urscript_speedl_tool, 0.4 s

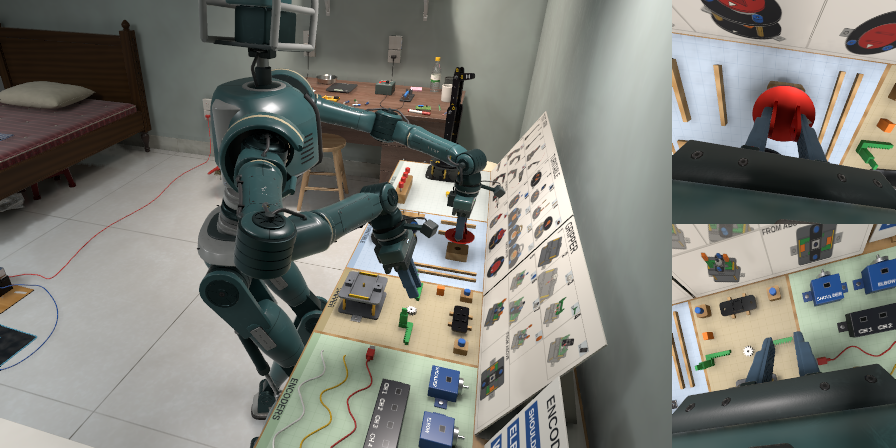R 173 612 828, 40 91 -13, -30 -1 -96, 27. L 361 687 1193, 0 100 0, -39 0 -92, 32. Base. Camera 1547, 1 49 87, 100 -2 0

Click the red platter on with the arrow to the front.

speedl(in_tool([0.000, 0.000, 0.000, 0.00, 0.00, 0.00]), a=5) # right
rq_move(193) # right
speedl(in_tool([-0.054, -0.004, -0.088, 0.00, 0.01, 0.69]), a=5) # left
rq_move(203) # left
set_base([0.000, 0.000, 0.000])
